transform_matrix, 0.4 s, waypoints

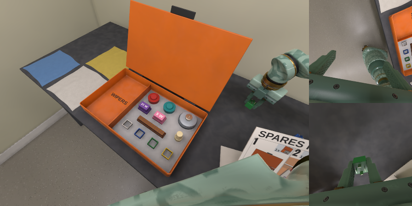R 336 -524 117, 1 0 -100, -94 -33 -1, 27. L 438 364 401, 0 0 -100, 0 -100 0, 110. Base. Head -17 54. Camera 118 -22 619, 56 -17 -81, -29 -96 0
right matrix: 0.329 -0.944 0.010 0.336 -0.944 -0.329 -0.004 -0.524 0.007 -0.008 -1.000 0.117; gripper: 0.027
left matrix: 1.000 0.001 -0.001 0.438 0.001 -1.000 0.000 0.364 -0.001 0.000 -1.000 0.401; gripper: 0.110
base: 0.000 0.000 0.000
head: -0.299 0.950

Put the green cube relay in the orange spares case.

right matrix: 0.330 -0.944 0.008 0.322 -0.944 -0.330 -0.003 -0.518 0.006 -0.007 -1.000 0.201; gripper: 0.023
left matrix: 1.000 0.001 0.000 0.439 0.001 -1.000 0.000 0.363 0.000 0.000 -1.000 0.401
head: -0.296 0.950
